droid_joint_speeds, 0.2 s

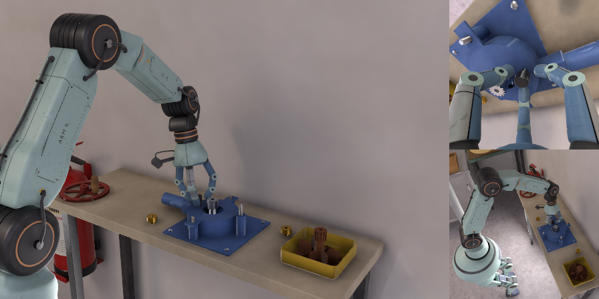R joints -4 22 99 -15 55 -17, 488 -19 72, -1 -21 -98, 86 49 -11, 35, tips 0 -25 147, 22 12 147, -22 12 146. Torso joints 296. Base. Camera -453 -739 606, 78 53 -32, 56 -83 0

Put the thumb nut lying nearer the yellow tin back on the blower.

[0.00, -0.05, -0.03, 0.01, 0.08, -0.02, 0.71, 0.000, -0.020, 0.000, 0.013, 0.010, 0.004, -0.015, 0.011, 0.000, 0.000, 0.000, 0.000, 0.00]
